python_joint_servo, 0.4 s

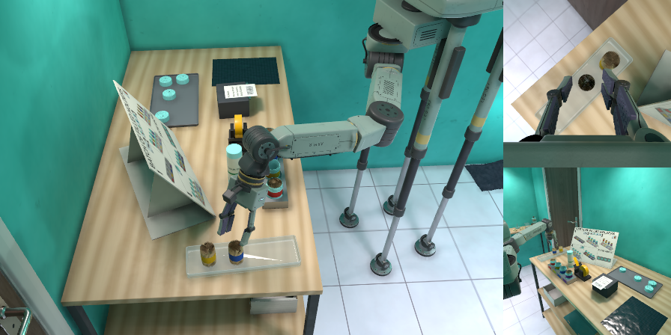R joints -61 94 78 61 105 80 -31, 875 380 118, 37 22 -90, 50 -87 0, 51. Torso joints 619. Base. Camera 1075 1052 1031, -25 -67 -70, -93 36 -2
arm.servo_j([-1.061, 1.635, 1.370, 1.071, 1.837, 1.396, -0.533])
arm.gripper.move(0.051)
torso.move(0.619)
base.move(0.000, 0.000, 0.000)

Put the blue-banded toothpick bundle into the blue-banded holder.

arm.servo_j([-1.064, 1.629, 1.375, 1.078, 1.847, 1.383, -0.540])
